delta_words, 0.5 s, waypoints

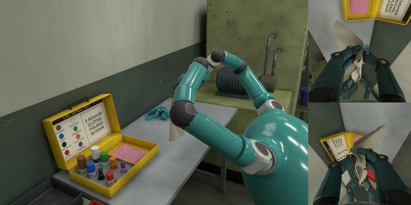R 156 423 1235, -64 76 10, 67 61 -42, 0, tips 0 -7 145, 12 3 147, -12 2 146. L 92 421 1136, -39 76 52, -67 -62 42, 0, tips 0 6 146, 12 -3 147, -12 -4 147. Base. Camera 1643, -2 37 93, 100 6 0

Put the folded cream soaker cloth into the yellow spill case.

R right 0 tipaway 0 open 1t500531479i500473483m500477486 L right 0t500465476i500526484m500528483 B571579500
